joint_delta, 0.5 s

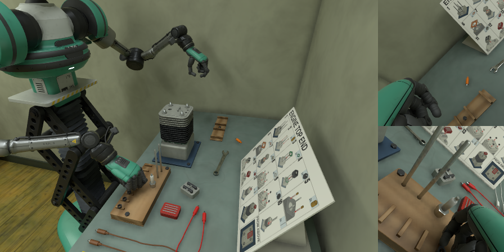R joints -2 43 -32 110 9 -53 43, 402 -205 29, 1 0 -100, 100 7 1, 3, tips 18 33 106, 19 59 108, 6 44 70, -10 40 62, -21 40 56. L joints 22 41 -5 109 44 -84 7, 502 304 273, 0 0 -100, -98 18 0, 10, tips 18 -29 106, 17 -64 108, 6 -43 74, -10 -40 66, -22 -39 59. Torso joints 388. Base. Camera 747 -676 582, -25 83 -49, 96 28 -1

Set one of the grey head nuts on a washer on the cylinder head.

R515530500545531467501497t500501500i501496498m500500498r500501498l500501498 L501500500500501499500501t500501500i500500500m500500500r500500500l500500500 T499 B500500500
